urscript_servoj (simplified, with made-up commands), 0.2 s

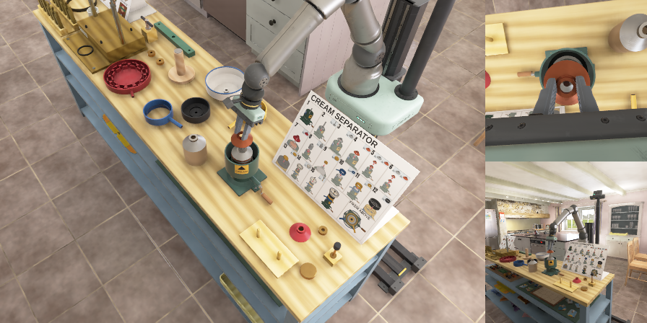R joints 1 27 -3 100 4 38 -6, 614 -30 1048, 26 0 -96, 0 -100 0, 27. Torso joints 577. Base. Camera 1159 660 2049, -38 -47 -80, -78 62 0
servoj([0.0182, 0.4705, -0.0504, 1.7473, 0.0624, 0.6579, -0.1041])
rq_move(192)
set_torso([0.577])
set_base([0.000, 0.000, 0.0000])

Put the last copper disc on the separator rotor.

servoj([0.0213, 0.4995, -0.0467, 1.7691, 0.0662, 0.6066, -0.1082])
rq_move(252)
